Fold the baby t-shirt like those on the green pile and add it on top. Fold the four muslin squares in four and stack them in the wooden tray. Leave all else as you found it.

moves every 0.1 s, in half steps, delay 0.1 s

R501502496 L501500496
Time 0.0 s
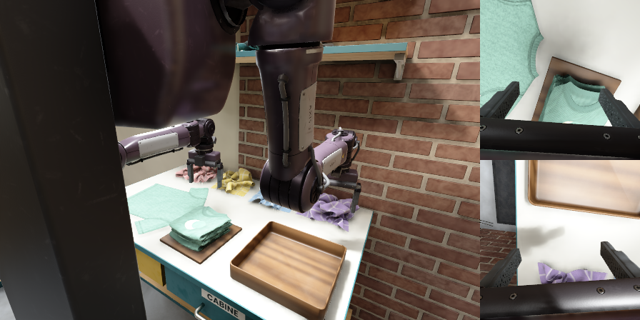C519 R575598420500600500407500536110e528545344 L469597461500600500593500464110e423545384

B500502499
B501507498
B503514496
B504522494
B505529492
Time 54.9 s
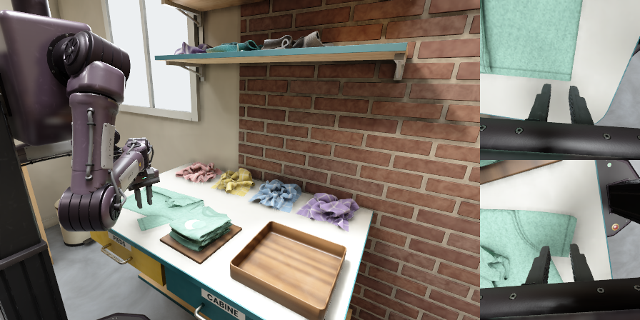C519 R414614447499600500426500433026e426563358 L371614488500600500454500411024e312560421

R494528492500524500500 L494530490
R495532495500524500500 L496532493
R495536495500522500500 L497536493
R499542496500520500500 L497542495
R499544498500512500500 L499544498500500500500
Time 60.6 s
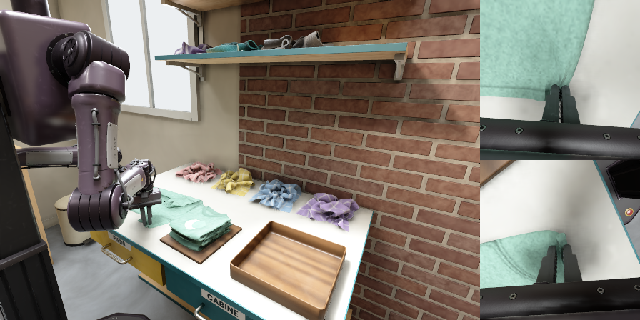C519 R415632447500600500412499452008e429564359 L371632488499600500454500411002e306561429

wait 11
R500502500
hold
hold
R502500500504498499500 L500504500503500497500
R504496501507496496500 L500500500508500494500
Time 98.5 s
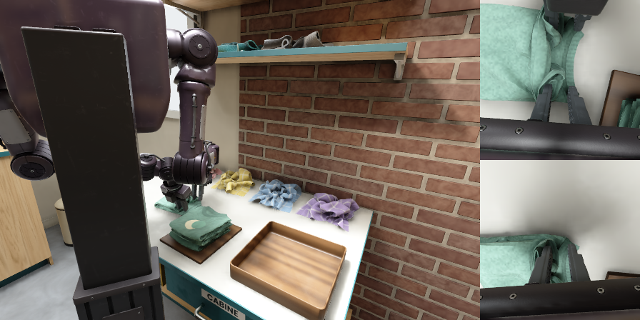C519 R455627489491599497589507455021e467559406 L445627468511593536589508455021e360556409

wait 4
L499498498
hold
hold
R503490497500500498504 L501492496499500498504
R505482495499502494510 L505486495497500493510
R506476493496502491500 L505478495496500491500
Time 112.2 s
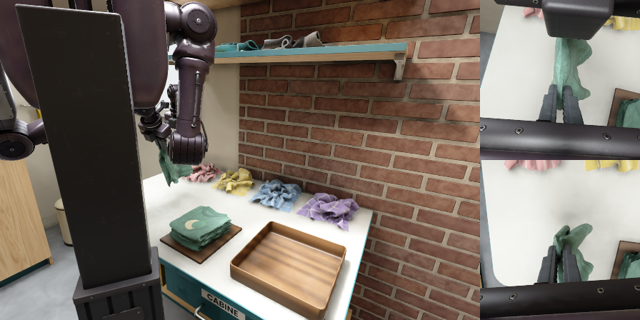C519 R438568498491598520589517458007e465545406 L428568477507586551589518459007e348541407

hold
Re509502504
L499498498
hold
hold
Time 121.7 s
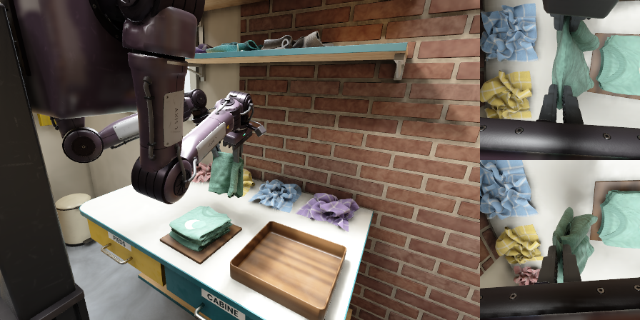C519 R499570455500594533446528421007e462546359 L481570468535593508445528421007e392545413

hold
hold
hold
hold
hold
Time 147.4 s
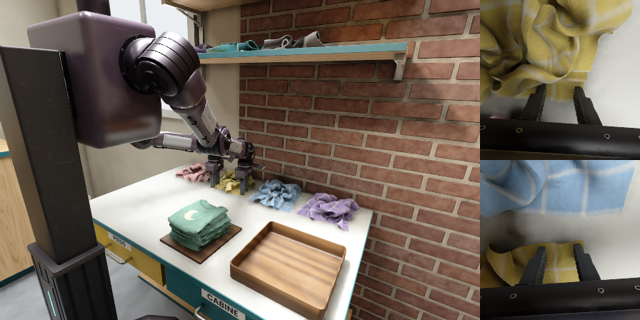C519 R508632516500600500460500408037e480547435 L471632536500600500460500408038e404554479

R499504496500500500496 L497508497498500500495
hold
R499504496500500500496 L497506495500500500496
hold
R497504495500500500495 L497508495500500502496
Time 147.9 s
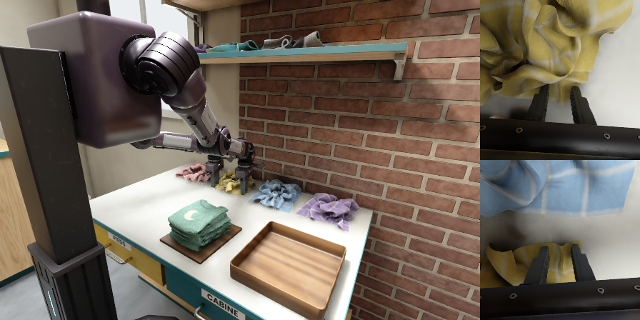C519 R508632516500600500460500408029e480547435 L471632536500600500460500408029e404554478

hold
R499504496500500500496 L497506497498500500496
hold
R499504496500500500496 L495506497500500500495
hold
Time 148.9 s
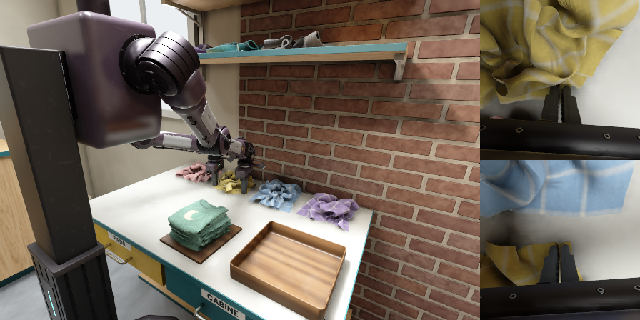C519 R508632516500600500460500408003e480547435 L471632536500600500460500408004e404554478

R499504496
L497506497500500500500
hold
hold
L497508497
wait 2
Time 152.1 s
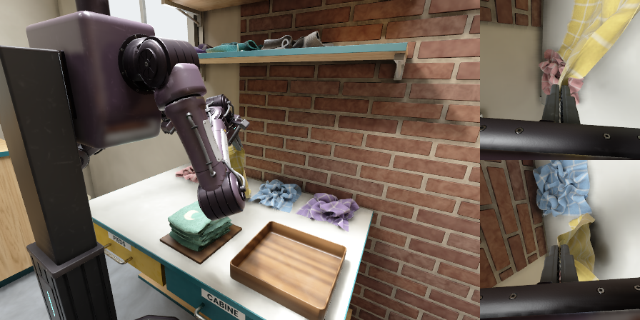C519 R502566479535579551455561435002e490563372 L439566522534579550455561435002e353567454

hold
hold
hold
R497496497 L499496498e494494507
R499484498e500486502 L499484498e494484507
R499468498e498472501 L498468500e499470504
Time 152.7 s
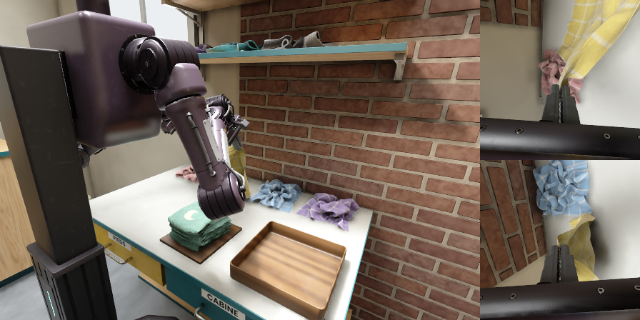C519 R501566479535579550455561435002e490563372 L439566522534579550455561435002e353567454

R499456498e497462503 L498456500e504462501
R499448498e498460508 L499448498e510460500
R498450500e498460508 L499450498e508460500
R498456500e499460504 L499456498e502460500
R499460498e500460502 L499458498e502460500
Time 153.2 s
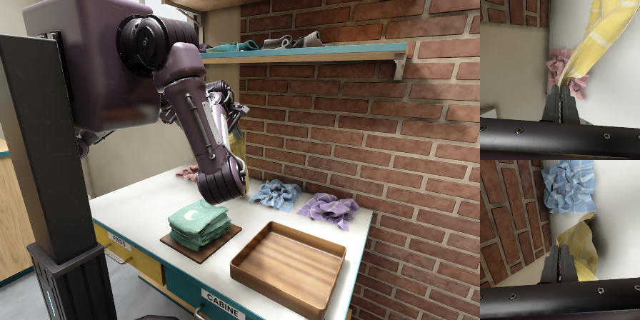C519 R501554479535579551455561435002e490553373 L439554522534579550455561435002e354557455

R499460498e500460500 L499460498e500460500
R499462498e498460500 L498464500e498458501
R499472498e497460495 L499472498e489456502
R499486498e499476496 L499486498e492474500
Re500494500 Le500494500
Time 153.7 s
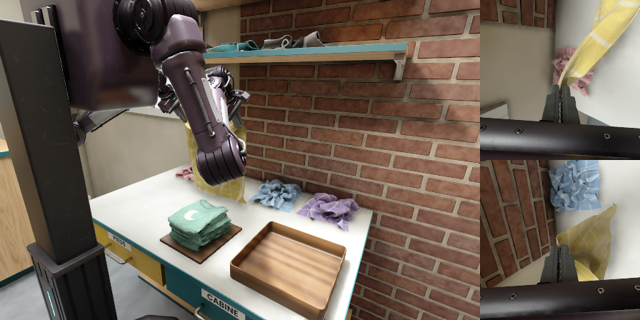C519 R501544479535579550455561435002e490541372 L439544522534579550455561435002e353545455

hold
hold
hold
hold
R499498498
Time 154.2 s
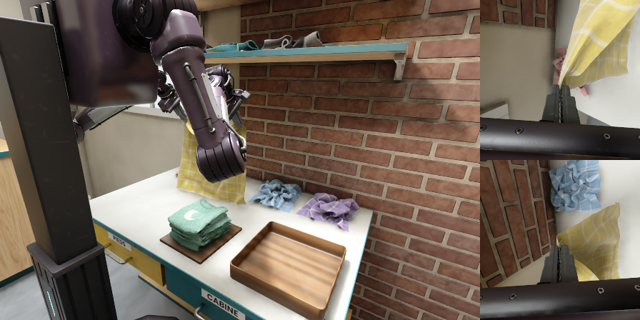C519 R502543479535579550455561435002e490541372 L439544522534579550455561435002e352544455

hold
hold
hold
hold
hold
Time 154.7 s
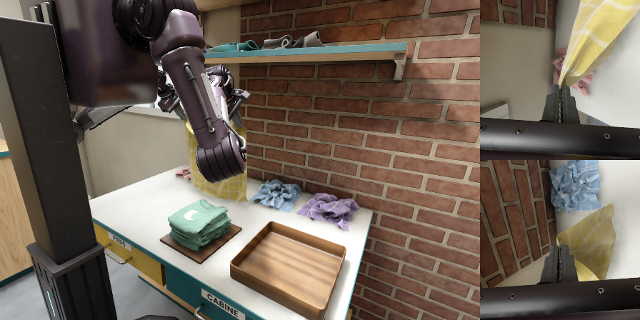C519 R502543479535579550455561435002e490541372 L439544522534579550455561435002e352544455

hold
hold
hold
hold
hold
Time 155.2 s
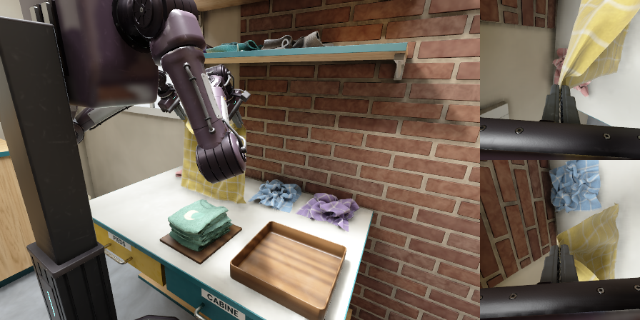C519 R502543479535579550455561435002e490541372 L439544522534579550455561435002e352544455

hold
hold
hold
hold
hold
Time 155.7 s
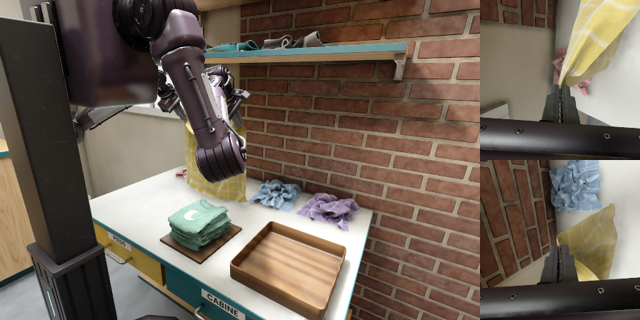C519 R502543479535579550455561435002e490541372 L439544522534579550455561435002e352544455

hold
hold
hold
hold
hold
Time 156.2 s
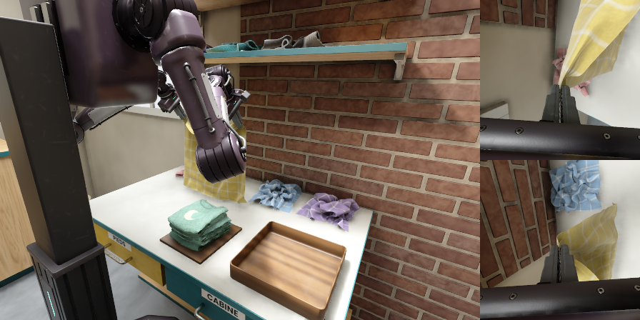C519 R502543479535579550455561435002e490541372 L439544522534579550455561435002e352544455

hold
hold
hold
hold
hold
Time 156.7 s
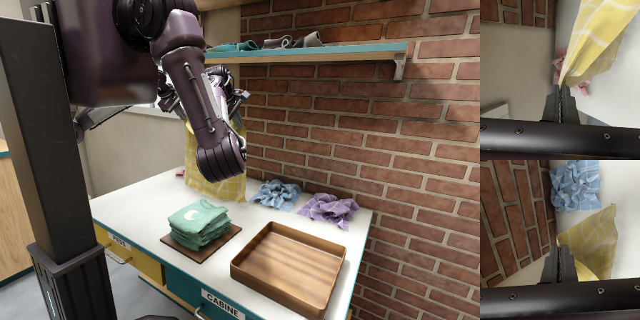C519 R502543479535579550455561435002e490541372 L439544522534579550455561435002e352544455

hold
R501494496 L496494501502500499500
R505490495502500499500 L493488504
R510486494 L488484509502500499500
R514482493502500499500 L485480511502500499500
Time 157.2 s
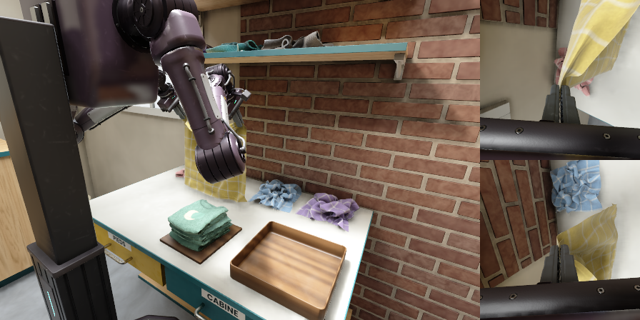C519 R502542479535579551456562435002e489541371 L439543523535579551455562435002e353545454

R514480491502500499500 L485480511502500499500
R514480491502500499500 L485480511502500499500
R512480493502500499500 L483480512502500499500
R512482493503502497500 L483480512504500499500
R512486494 L488484509
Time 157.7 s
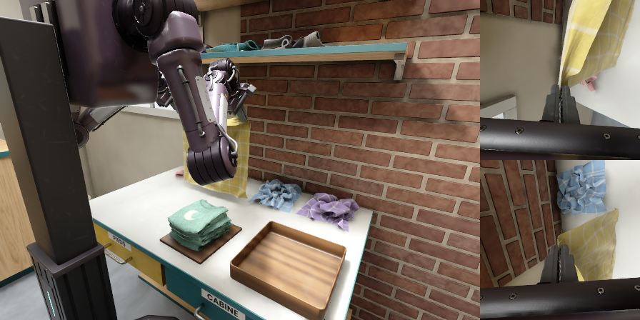C519 R507537477536577553456564436002e485542372 L434537527536577552456564436002e360546447

R507488496502500499500 L490488506502500499500
R503492497 L493492503
hold
hold
hold
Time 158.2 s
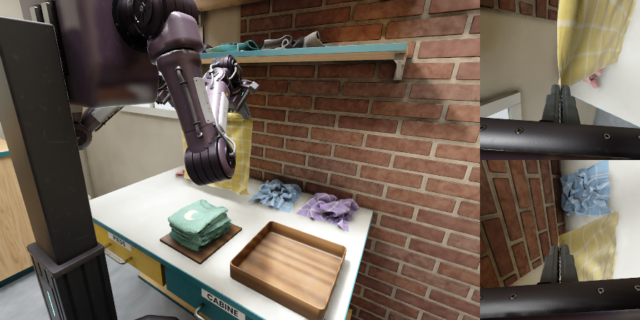C519 R508535477537576553457565437002e484543372 L433535528537576554457565437002e362546446

hold
hold
R498498500
hold
hold
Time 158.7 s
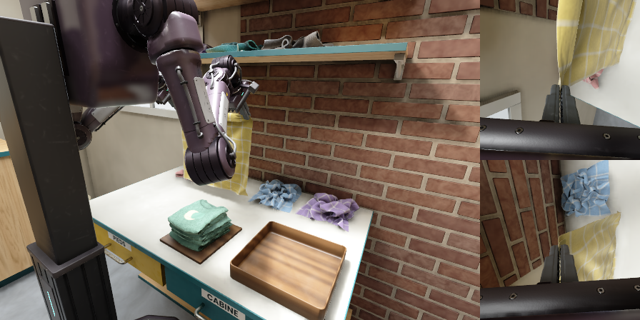C519 R508535477537576553457565437002e484543372 L433535528537576554457565437002e362546446

hold
B498506500
B494517501
B489530501
B485541501
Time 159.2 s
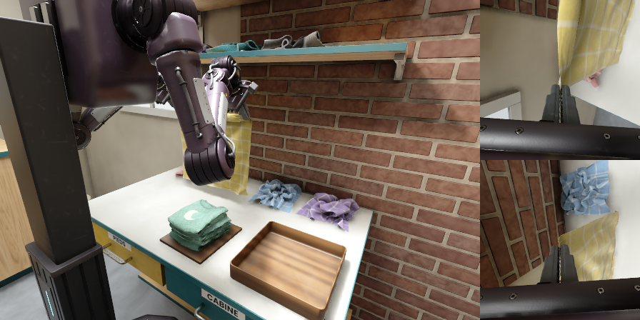C519 R507536477536576554456565437002e481543373 L431535529536576554456565437002e359546447

B483549501
B481554501
B481555501
B482551501
B484545501
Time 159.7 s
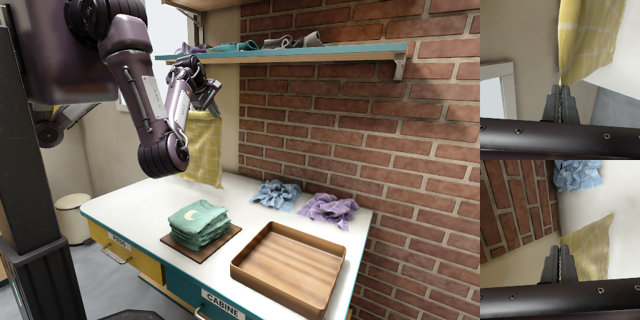C519 R476535486537576554457565437002e454543381 L401535537537576554457565437002e331546454

B487536501
B491525501
B495512501
hold
hold
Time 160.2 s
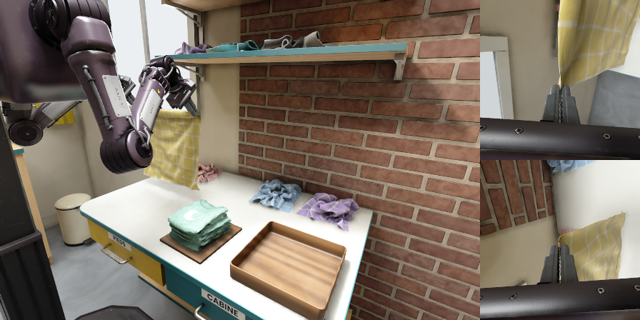C519 R457535491537576554457565437002e435543386 L381535542537576554458565437002e312546460

hold
R496498499
hold
hold
R496498499500500500500
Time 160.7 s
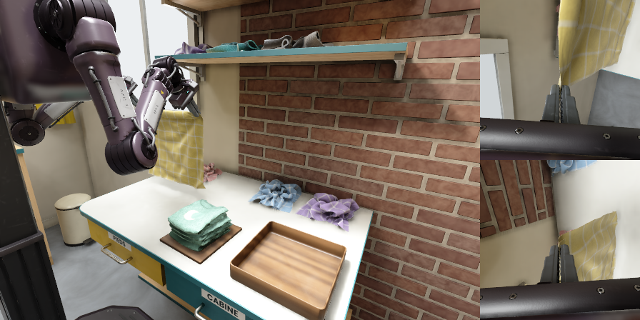C519 R459535491536576554457565437002e436543386 L383535541536576554457565437002e313546459

hold
hold
hold
hold
hold
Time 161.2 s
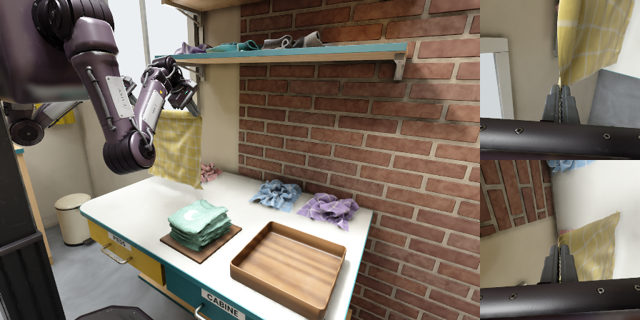C519 R459535491536576554457564437002e435543386 L383535541536576554457565437002e313546459

hold
hold
hold
hold
hold
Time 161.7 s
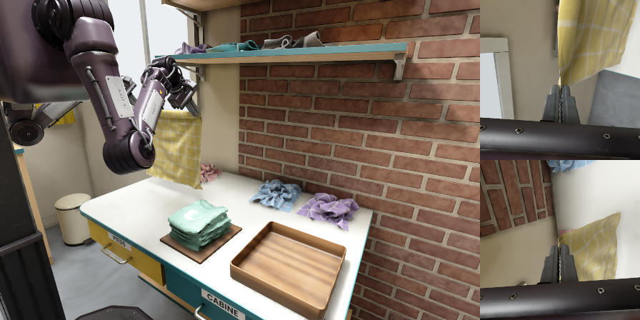C519 R459535491536576554457565437002e435543386 L383535541536576554457565437002e313546459

hold
hold
hold
hold
hold
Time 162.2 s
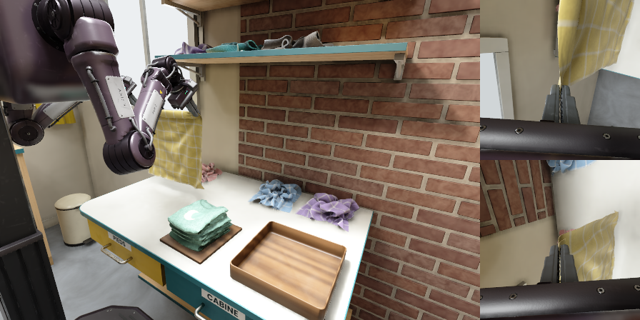C519 R459535491536576554457565437002e435543386 L383535541536576554457565437002e313546459

hold
hold
hold
hold
R513500515500500500500 L512500517500500500500
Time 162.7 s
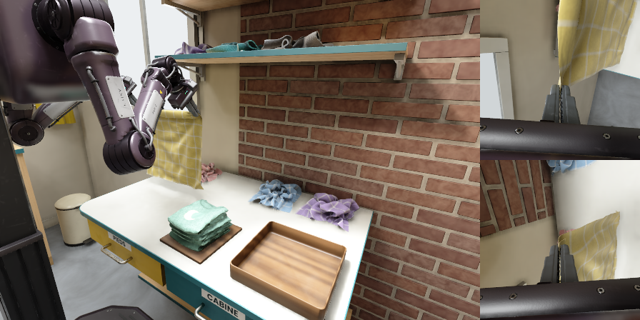C519 R459535491536576554457565437002e435543386 L383535541536576554457565437002e313546459

R528502531498500501500 L529502535498500501500
R534510541 L537510545
R534516539498502501500 L535516545496502501500
R520522519496502501500 L519522525495502503500
R505526497496500501500 L504528499497500503500
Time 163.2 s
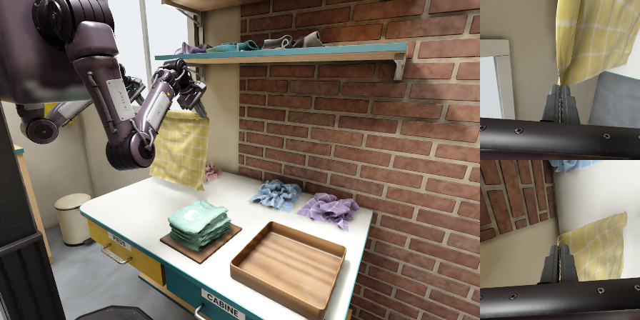C519 R466538499535578552456562436002e432545397 L390537551535578551456562435002e322547467

R487538476498500501500 L487540476498500501500
R474548463497500503500 L473550465495500503500
R471550458493500504500 L470548460495500505500
R474546461490500506500 L472546461492500506500
R474544463490500506500 L474544463490500506500
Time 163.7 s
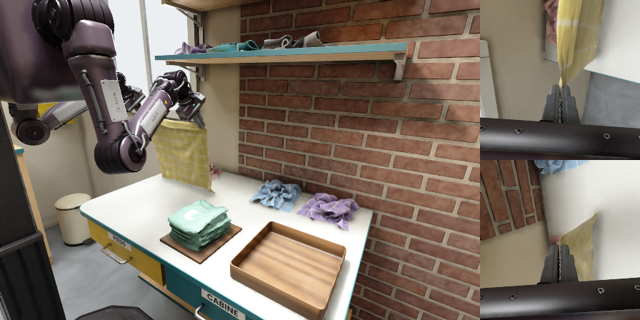C519 R463549493533582548454558433002e428545389 L387549545533582548454558433002e314547461

R472540461492500506500 L472540461490500506500
R470536454492500506500 L469536456490500506500
R466536451490500506500 L466534451492500506500
R466536451490500506500 L464536451492500506500
R468536454490500506500 L468538454490500506500
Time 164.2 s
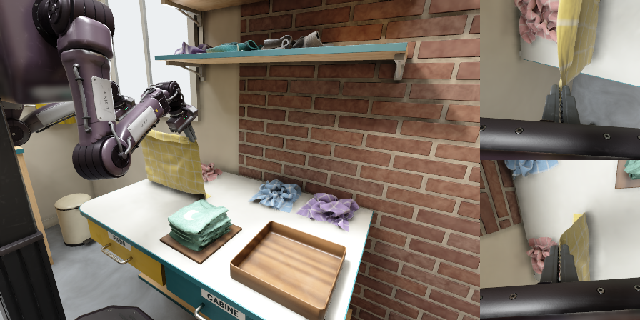C519 R455561482527587541451549428002e424543376 L379560534528587541451549428002e306545450

R469538456490502506500 L469538456490500506500
R471540456490500506500 L471538458490500508500
R471538456490500508500 L471540458490500508500
R469538456490500508500 L469540456490500508500
R469538456490500506500 L467538455490500506500
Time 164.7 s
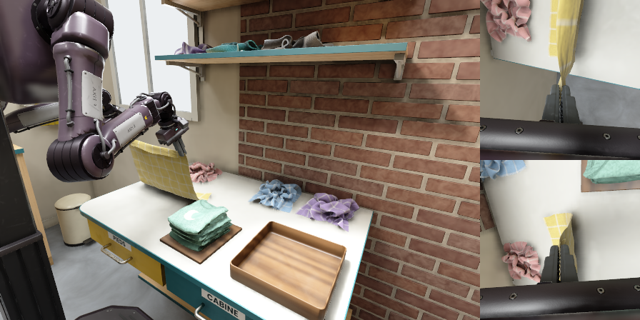C519 R446572469521592532448538424002e418538363 L370573521521593531447538424002e295539440

R469540456490500506500 L469538456490500506500
R471540456490500506500 L471540456490500506500
R471540458490500506500 L471540458490500508500
R471540458490500506500 L469540458490500508500
R471540456490500506500 L469540456490500506500
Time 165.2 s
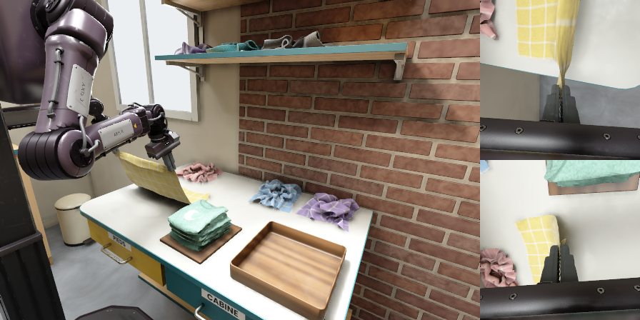C519 R439583458516596524446529421002e416534356 L363583510516596524446529421002e289535435

R469540456490500506500 L469540456490500506500
R471538458490500506500 L471538458492500506500
R475532466492500506500 L477532466493500504500
R483522476495500505500 L481524475495500505500
R491512486 L491512488
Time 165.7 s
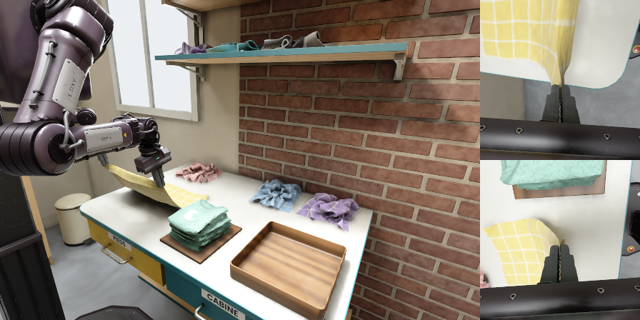C519 R431593447510598516445519419002e411530350 L355593499511598516444519419002e283529431

R497504495498500500500 L497504495
L500500498498500500500
hold
hold
hold
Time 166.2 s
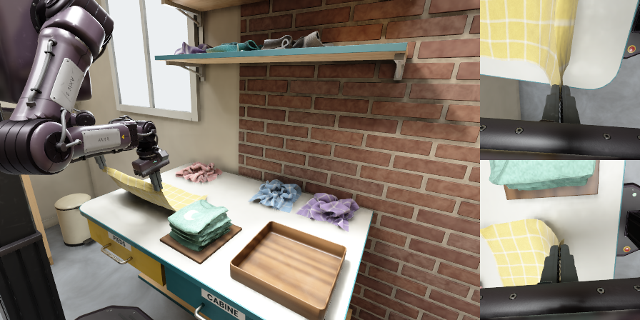C519 R430595446510598514444517419002e412529349 L354595497510599514444517419002e282528430

hold
hold
hold
R504514507497500503500 L505514505498500501500
R509530514493500504500 L511530513495500505500
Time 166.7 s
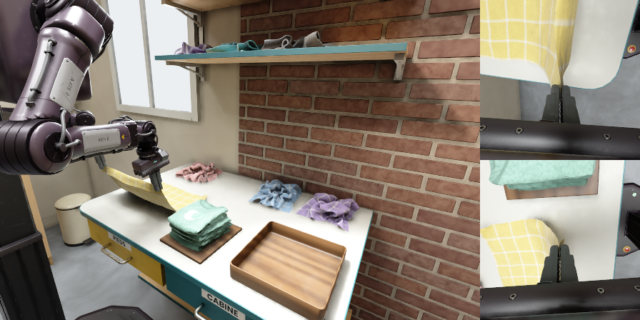C519 R430595446510599514445517419002e409531351 L354595498510599514444517419002e283530430

R513536524490500506500 L517538524492500508500
R521536534488500507500 L523536532488500509500
R525522541488500509500 L526522537486498509500
R529506542488500509500 L530506540488500509500
R531500542486500509500 L531500544488500509500
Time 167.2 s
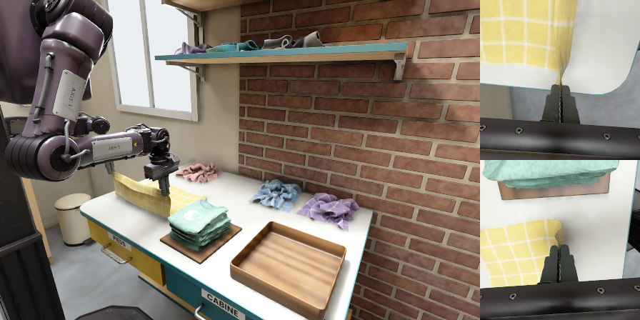C519 R435604454502600504444504417002e404541370 L360604506502600504444504417002e301541438

R532500546486500509500 L532498546486500509500
R532500546485502511500 L532500546486500509500
R531504544485502511500 L531504544487500511500
R529512544486500509500 L529512544487500511500
R529518542488500509500 L529520542486500509500
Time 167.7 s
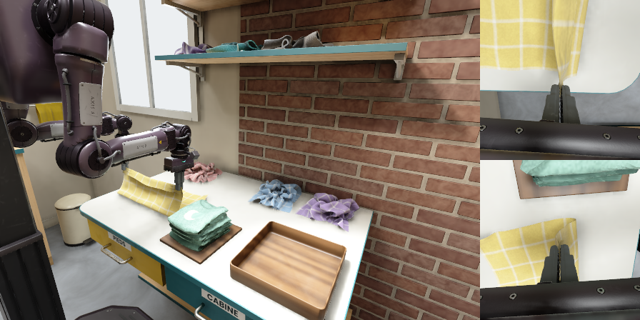C519 R444604466493599491443488418002e409546389 L368604518493599491444489418002e317546451

R530524540488500509500 L528524539486500509500
R528526539486500509500 L526526539486500509500
R526528537486500509500 L526528539488500509500
R524532536490500508500 L526532537490500508500
R525538534490500506500 L525536534490500508500
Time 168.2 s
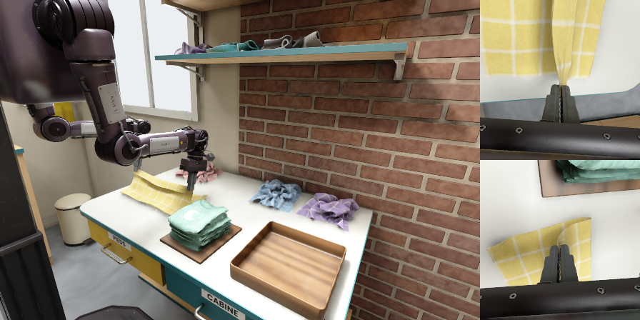C519 R452612478484596477445472421002e419545411 L377612530484596477446472421002e331546470

R523542532490500506500 L521540532490500508500
R520544527490500506500 L518544527492500506500
R515546522493500504500 L515546522493500504500
R509540514495500503500 L511542515495500503500
R505530505497500503500 L504530507498500501500
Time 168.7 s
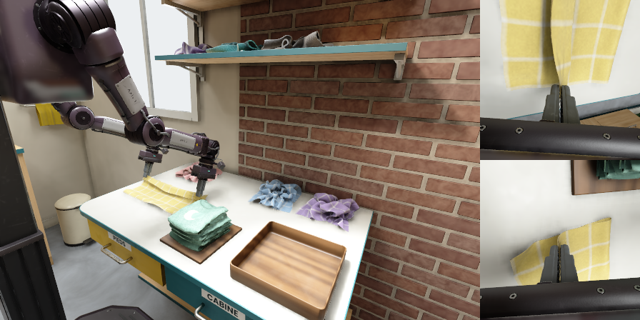C519 R458625488478592467448461424002e432535434 L383625539477592468448461424002e345535493

R502516500 L498516500
L497502497500500500500
L497496495
hold
hold
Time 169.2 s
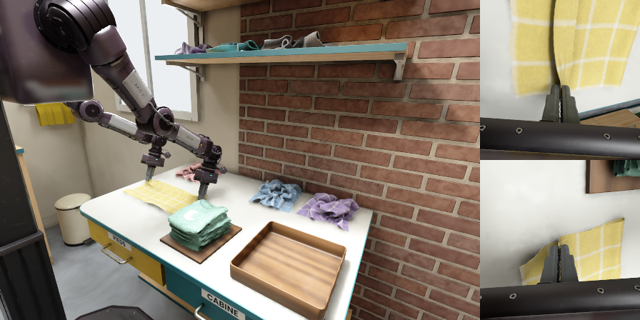C519 R459628489477591467448460425002e434532438 L384628540477592467448460424002e347532496

hold
R497496495
R497494493
hold
R499496496
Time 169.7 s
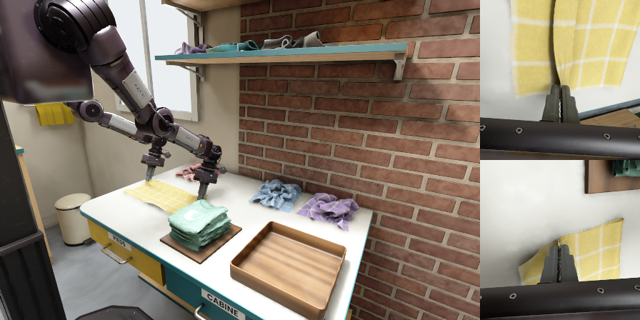C519 R459628488477591467448459425002e433533437 L384628540477592467448460424002e347532497

hold
hold
R500498500502500499500 L500498498502500499500
R500500502505500495510 L500498498505498495510
R500500500510500492506 L500498500508498492506
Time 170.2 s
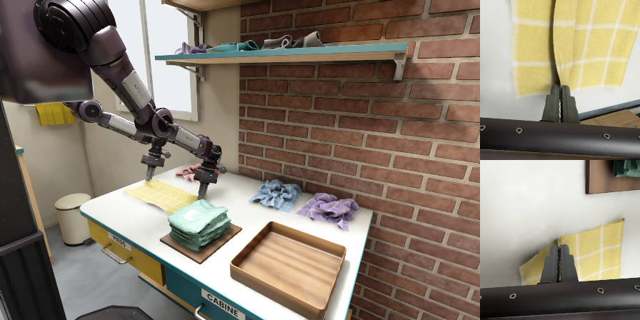C519 R459628489478592468448461424002e433533437 L384629540478592468448461424002e347533496

R502498500512500493512 L500498500510500492512
R501498502512500493500 L501498502512500493500
R503500505512498491507 L503500505512500491507
R506500508512500491500 L506500510512500491500
R507498512512500491518e489506495 L507500512512500491518
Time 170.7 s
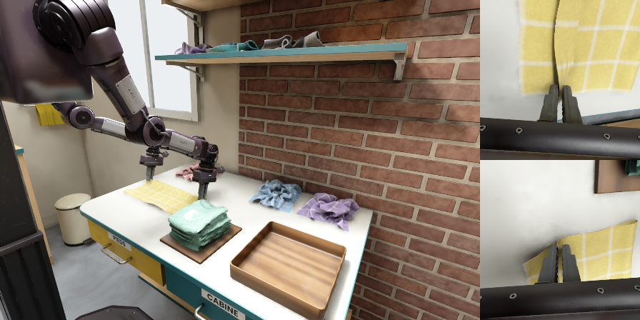C519 R460629491486597480445475420018e429539428 L385629542486597479445475420017e341539489

R509500514512500491500 L509498512512500491500
R509498514512500491500 L511498515514500493500
R511498513512500493500 L511498515514500493500
R513498515514500493500 L513498515512500491500
R512500517514500491500 L513500515512500491500e501500494
